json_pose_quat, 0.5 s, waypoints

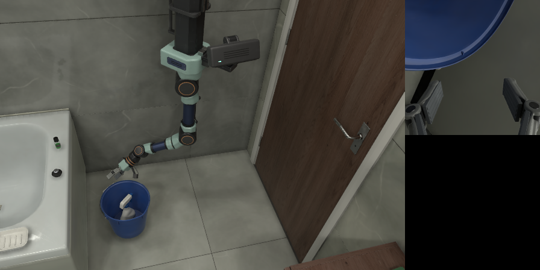R -298 -298 306, -39 -71 -59, 6 -66 75, 78. Base. Camera 730 -1143 1957, -34 62 -71, 84 53 7
{"arm": {"position": [-0.298, -0.298, 0.306], "rotation": [0.411, 0.889, -0.055, -0.194], "gripper": 0.078}, "base": [0.000, 0.000, 0.000]}

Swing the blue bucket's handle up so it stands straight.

{"arm": {"position": [-0.303, -0.307, 0.261], "rotation": [0.410, 0.890, -0.055, -0.194]}}
